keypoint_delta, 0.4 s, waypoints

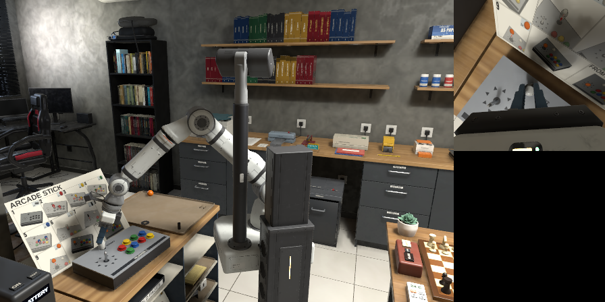R -473 640 1099, -37 93 -9, -24 0 97, 17. Base. Camera 1533, 0 27 96, 100 0 0

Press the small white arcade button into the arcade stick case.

R500526499496500517504500484 B500500500
